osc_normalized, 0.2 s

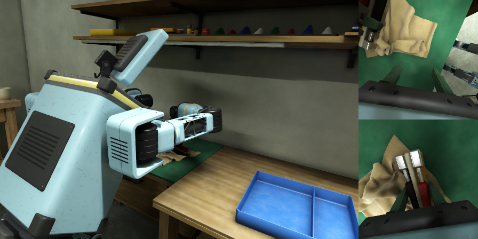R 560 -57 17, 0 -1 -100, 98 -22 0, 51. L 392 21 83, 1 -6 -100, -100 -6 0, 71. Base. Camera -428 -712 513, 81 53 -27, 56 -83 5

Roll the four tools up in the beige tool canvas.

[0.000, 0.000, 0.083, 0.000, 0.000, 0.000, 0.25, 0.000, 0.000, 0.000, 0.000, 0.000, 0.000, -0.29, 0.000, 0.000, 0.000]
